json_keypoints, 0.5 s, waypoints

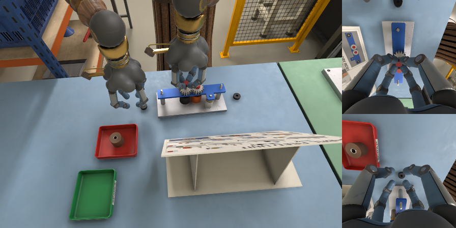R 531 -373 79, 0 0 -100, -64 76 0, 38, tips 0 -29 179, 29 0 179, 0 29 179, -29 0 179. L 541 -174 131, -1 0 -100, -79 -62 1, 14, tips 0 16 178, 17 0 178, 0 -18 178, -17 0 178. Base. Camera 961 -308 630, -52 9 -85, 22 97 -3
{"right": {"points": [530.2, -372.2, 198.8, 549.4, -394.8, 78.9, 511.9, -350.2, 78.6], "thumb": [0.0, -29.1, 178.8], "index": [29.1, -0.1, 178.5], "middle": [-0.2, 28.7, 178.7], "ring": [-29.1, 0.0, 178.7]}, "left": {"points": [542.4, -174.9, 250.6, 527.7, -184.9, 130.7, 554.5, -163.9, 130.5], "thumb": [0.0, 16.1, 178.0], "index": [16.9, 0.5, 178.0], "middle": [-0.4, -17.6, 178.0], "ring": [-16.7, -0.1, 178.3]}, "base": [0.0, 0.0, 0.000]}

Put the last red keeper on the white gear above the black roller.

{"right": {"points": [529.6, -372.0, 199.1, 548.7, -394.6, 79.2, 511.2, -350.1, 79.0], "thumb": [0.0, -29.2, 178.7], "index": [29.4, -0.1, 179.3], "middle": [-0.2, 29.1, 178.8], "ring": [-28.9, 0.0, 179.0]}, "left": {"points": [542.3, -173.8, 247.8, 533.8, -179.9, 127.8, 549.6, -167.6, 127.8], "thumb": [0.0, 0.7, 168.3], "index": [-7.1, 0.3, 162.9], "middle": [-0.4, 6.6, 162.9], "ring": [8.2, -0.2, 162.4]}}
